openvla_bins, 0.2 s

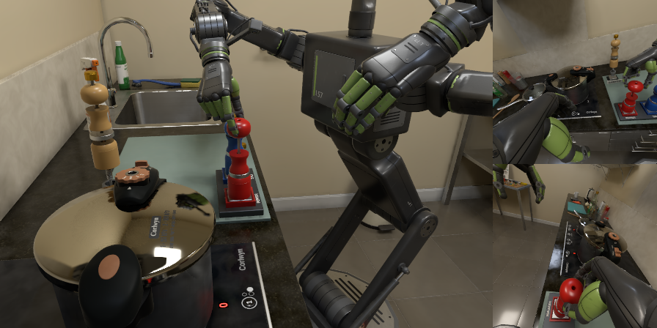R -18 -83 795, 35 87 36, -21 45 -87, 28, tips 15 17 124, 15 76 125, 7 45 63, -10 43 56, -22 42 51. L 181 -78 585, -17 68 71, 89 -20 40, 70, tips 15 -4 124, 21 -89 125, 4 -89 125, -13 -90 122, -27 -92 108. Base. Camera 487, 0 -90 -44

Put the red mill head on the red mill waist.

128 134 132 128 128 128 34 128 128 128 128 128 128 128 128 128 128 128 128 128 128 128 128 128 128 128 128 128 188 128 128 128 128 128 128 128 128 128 128 128 128 128 128 128 128 128 128
